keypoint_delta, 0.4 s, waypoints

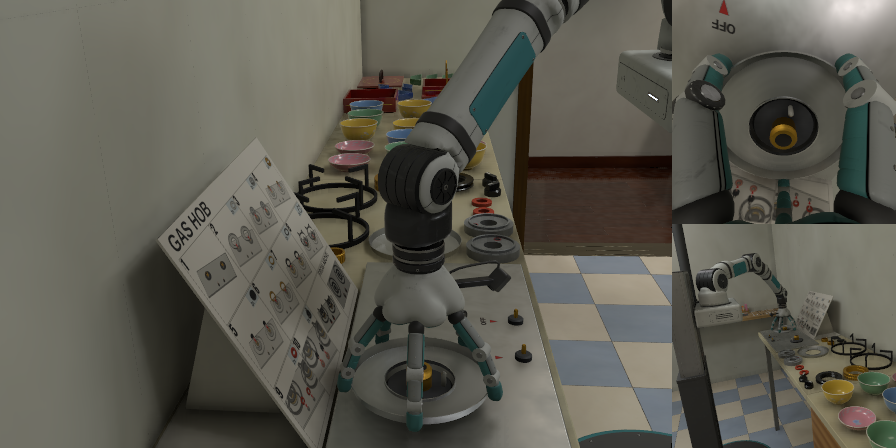R 81 485 747, 0 100 1, -72 1 -70, 158, tips 0 -94 144, 89 -29 144, 55 75 145, -55 75 145, -89 -29 144. Base. Camera 521, -2 35 94, 100 4 0

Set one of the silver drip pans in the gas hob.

R500500500495502496502499502t500518505i474509507m486479507r515479507l526509507 B500500500
